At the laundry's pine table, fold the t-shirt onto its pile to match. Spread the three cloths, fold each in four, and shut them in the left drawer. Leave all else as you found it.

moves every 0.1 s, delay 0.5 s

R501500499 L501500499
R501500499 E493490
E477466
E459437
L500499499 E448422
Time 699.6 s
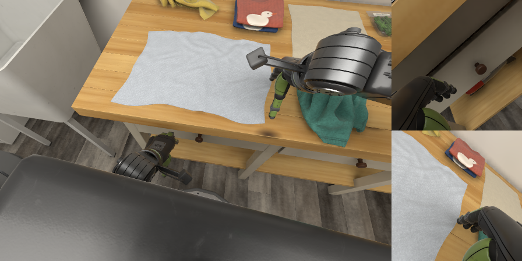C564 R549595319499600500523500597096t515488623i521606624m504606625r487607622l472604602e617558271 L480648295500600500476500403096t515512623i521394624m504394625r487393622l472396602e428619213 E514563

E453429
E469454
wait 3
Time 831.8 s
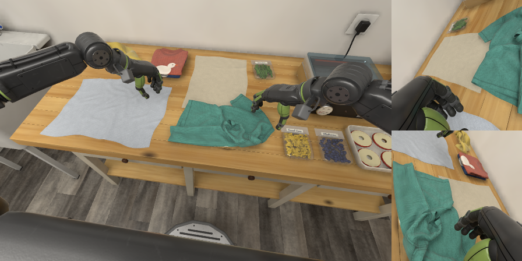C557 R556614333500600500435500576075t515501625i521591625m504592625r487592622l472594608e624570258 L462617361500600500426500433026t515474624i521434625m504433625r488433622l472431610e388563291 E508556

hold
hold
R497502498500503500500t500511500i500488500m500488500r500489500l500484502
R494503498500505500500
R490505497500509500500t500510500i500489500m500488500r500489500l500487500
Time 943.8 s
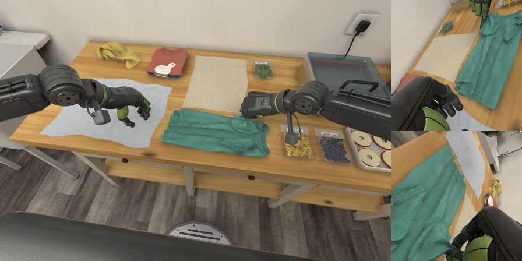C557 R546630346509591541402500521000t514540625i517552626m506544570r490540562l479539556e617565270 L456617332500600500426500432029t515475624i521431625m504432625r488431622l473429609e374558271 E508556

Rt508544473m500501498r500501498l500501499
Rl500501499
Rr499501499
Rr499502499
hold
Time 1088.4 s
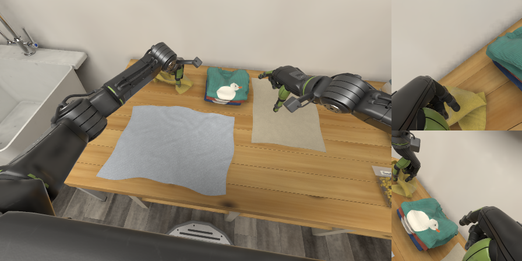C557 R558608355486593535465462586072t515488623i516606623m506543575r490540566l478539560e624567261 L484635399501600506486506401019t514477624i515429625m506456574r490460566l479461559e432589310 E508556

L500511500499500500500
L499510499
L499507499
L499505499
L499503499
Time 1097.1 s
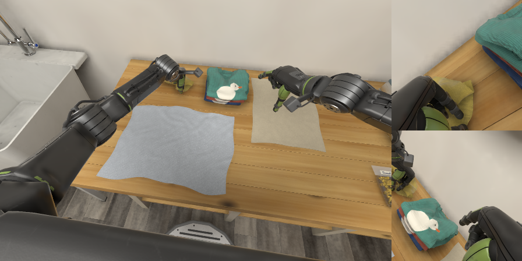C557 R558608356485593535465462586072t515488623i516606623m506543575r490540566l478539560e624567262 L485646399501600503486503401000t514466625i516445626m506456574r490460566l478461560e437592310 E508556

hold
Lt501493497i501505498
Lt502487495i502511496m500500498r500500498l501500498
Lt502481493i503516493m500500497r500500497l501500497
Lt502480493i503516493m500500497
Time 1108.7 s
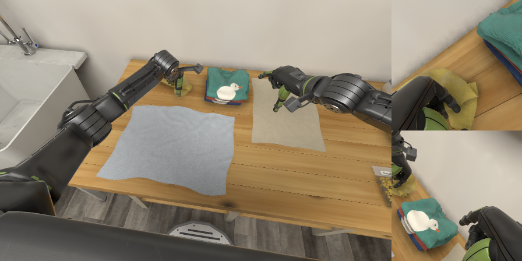C557 R558608355486593535465462586072t515488623i516606623m506543575r490540566l478539560e625567261 L483643393500600494493494400015t515474624i515432625m507456573r490459564l478460559e434592309 E508556

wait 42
L499499497501501500500
L498499496501503500500
L497500494502505500500
L497500493502506499500
L498502494502506499500
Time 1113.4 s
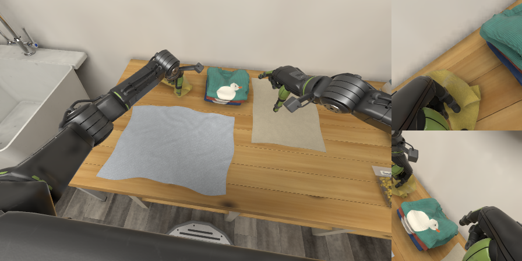C557 R558608355486593535465462586072t515488623i516606623m506543575r490540566l478539560e625567261 L483643394500600496495496400015t515474624i515432625m507456574r490460566l478461560e435592309 E508556

L499503496502506499500
L499505498
L499507499
L500506499e501499501
L499503499
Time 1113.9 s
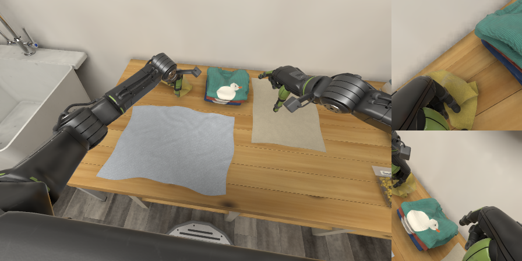C557 R558608355485593535465462586072t515488623i516606623m506543575r490540566l478539560e625567261 L482643392500600499487499401015t515474624i515432625m507456574r490460566l478461560e431593308 E508556

L498503498
hold
hold
Lt500497500i500504500
hold
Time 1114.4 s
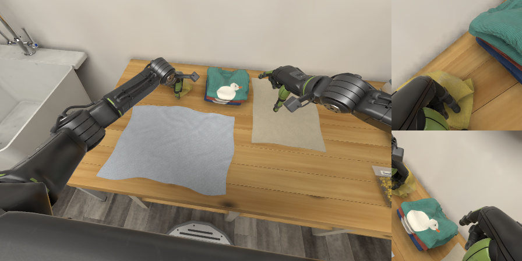C557 R558608355486593535465462586072t515488623i516606623m506543575r490540566l478539560e625567261 L483646392500600500483500401015t515474624i515432625m507456574r490460566l478461560e430594307 E508556

Lt500497500i500505500
Lt500497501i500505500
Li500505500
Lt500496500i501506500
Lt500495500i501506500
L499503498t500494500i501507500
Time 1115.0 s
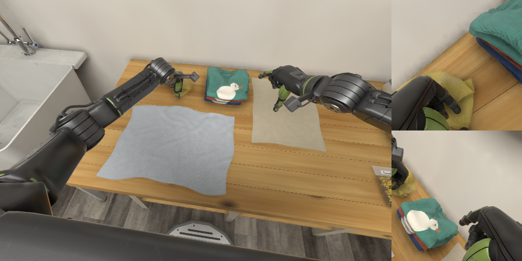C557 R558608355486593535465462586072t515488623i516606623m506543575r490540566l478539560e624567261 L482646392501600501483501401011t515472624i515434625m507456574r490460566l478461560e429594307 E508556

Lt500495500i501507500
Lt500495500i501508500
Lt500495500i501508499
Lt500495500i501508498
Lt500493499
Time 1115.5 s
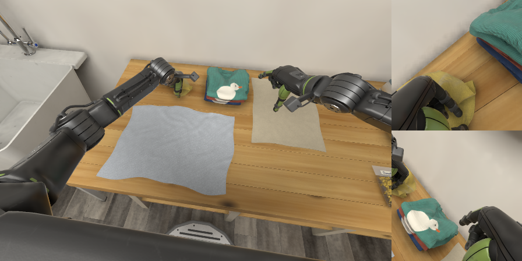C557 R558608355485593535465462586072t515488623i516606623m506543575r490540566l478539560e625567261 L482646392501600501483501401003t515466625i516440626m507456575r490460566l478461560e429594307 E508556

Lt500493500
hold
Lt501495498i501503499
L498504498500500501500t501490497i501509497m500500498r500500499l501499498
Lt502485495i503514495m500500497r500500497l501500497
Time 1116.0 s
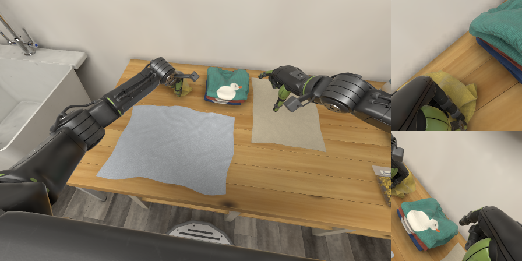C557 R558608355486593535465462586072t515488623i516606623m506543575r490540566l478539560e625567261 L483646392501600500483500401000t515460625i517449626m507456575r490460566l478461560e430594307 E508556

Lm500500497l501500497
Lt502485495m500500497r500500497l501500497
Li499512495m500500497r500500497
L498503499m500500497r500500497l501500498
Lm500500497r500500497l500500498
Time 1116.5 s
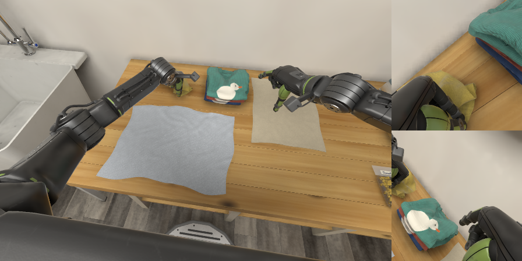C557 R558608356486593535465462586072t515488623i516606623m506543575r490540566l478539560e624567261 L483646392500600500483500402000t514459626i517449625m507456573r490460565l479461559e430594308 E508556

Lm500500497l500500498
Lm500500497r500499497l500499498
Lm500500497l500499498
Lm500500497
Lm500499498r500499499l500499499
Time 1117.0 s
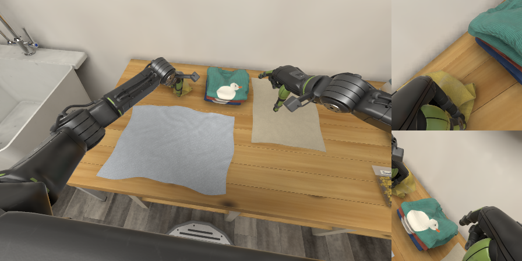C557 R558608356485593535465462586072t515488623i516606623m506543575r490540566l478539560e624567261 L483646392500600500483500402000t514458626i517449625m507456568r490460561l479461555e430594308 E508556

hold
Lr500499499l500499499
Lr499499499l500499499
Lt502487496i502512496
L498501499t501499499i500500499m500501503r500501502l500501501
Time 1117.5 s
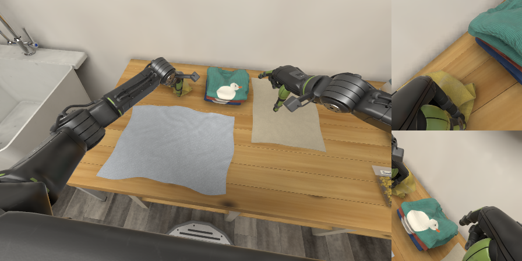C557 R558608355485593535465462586072t515488623i516606623m506543575r490540566l478539560e624567261 L483646392500600500483500402000t514458625i517449625m507456563r490459557l478460552e430594307 E508556

L498497499t501517500i498479502m500502507r500501504l501501503
L498492499t502525499i499477500m500500508r500501508l501502508
L498488499t501525499i499474500m500500506r500501505
L499485498t500514499i499484498m500500505r500500502
L499486498500502499500i500492499m500500502r500500502
L499488499501507500500i500498499m500500502l500500501
L498490500502511500500r500500502
L498492499503514500500
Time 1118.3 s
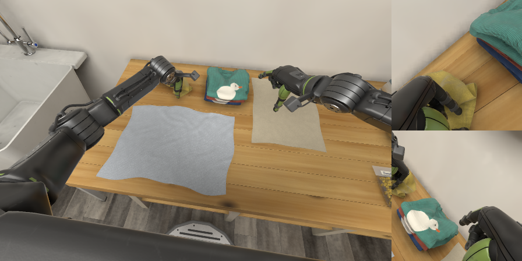C557 R558608355486593535465462586072t515488623i516606623m506543575r490540566l478539560e625567261 L482643392500600500483500401023t515481625i516429627m507456571r490460563l479461558e429593307 E508556

L497493498503516500500r500500501
L495493498503517501500
L494492498503517500500
L493493498502516500500
L493494499502516500500
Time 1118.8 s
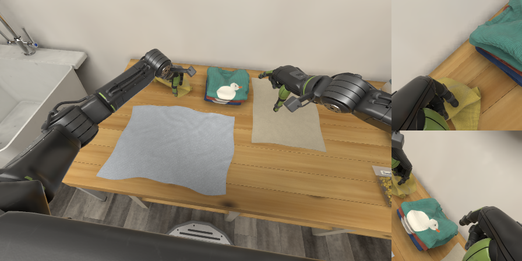C557 R558608355486593535465462586072t515488623i516606623m506543575r490540566l478539560e625567261 L482638392500600502472502404033t515486625i515421625m507457575r490460565l478461560e426592308 E508556

L492495499503516501500
L492495498503516501500
L491496498503516500500
L490496498502516500500
L491498498502514500500
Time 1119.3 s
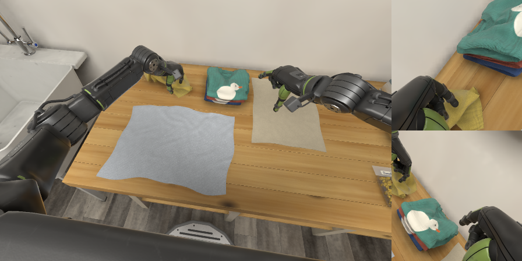C557 R558608355486593535465462586072t515488623i516606623m506543575r490540566l478539560e625567261 L480635392500600506444505417033t515486625i515421625m507457575r490460566l478461560e421590307 E508556

L493498498502512500500
L494499498501509501500
L496498499501505501500
hold
hold
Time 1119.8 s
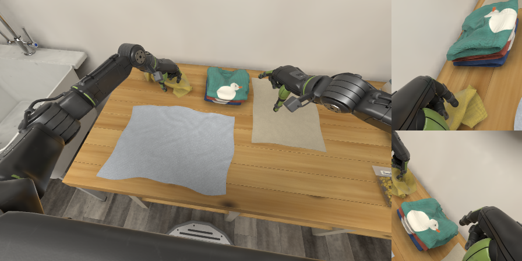C557 R558608355486593535465462586072t515488623i516606623m506543575r490540566l478539560e625567261 L475633391503599511421509440033t515486625i515421625m507457575r490460566l478461560e418588306 E508556

hold
hold
hold
hold
hold
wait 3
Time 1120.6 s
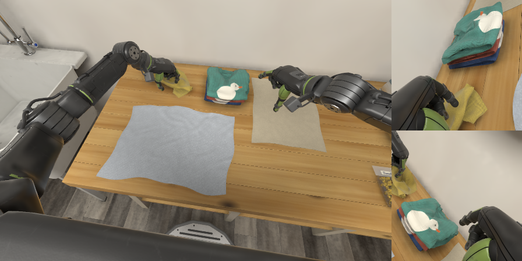C557 R558608355486593535465462586072t515488623i516606623m506543575r490540566l478539560e625567261 L473634391503599512416509447033t515486625i515421625m507457575r490460566l478461560e417587307 E508556

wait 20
L500499498500501500500
L500499498501502500500
L501499498502504501500
L501499498504507502500
L503499498505510502500
L503500498506512502500
L503500498507513503500
L503501498508514503500
L503501498508514503500
L503501498508514503500
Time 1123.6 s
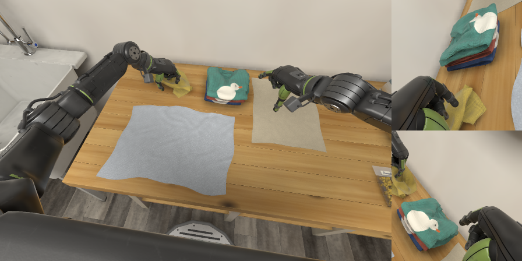C557 R558608355486593535465462586072t515488623i516606623m506543575r490540566l478539560e625567261 L474634391502599515413509452033t515486625i515421625m507457575r490460566l478461560e418588307 E508556

L503501499508514503500
L502502499508514503500e505497503
L502503499507514503500
L501503499507513503500
L502504499507513503500
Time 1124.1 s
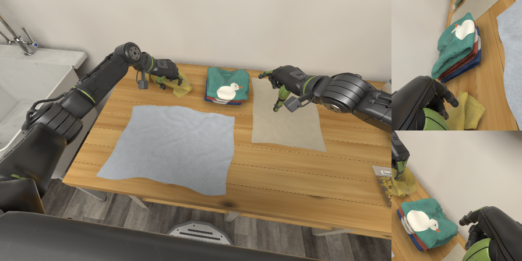C557 R558608355486593535465462586072t515488623i516606623m506543575r490540566l478539560e625567261 L476634391502596527403509477033t515486625i515421625m507457575r490460566l478461560e419588307 E508556

L501503499507513503500
L501503500507511503500
L501506500504507502500
L501509500
L501511501
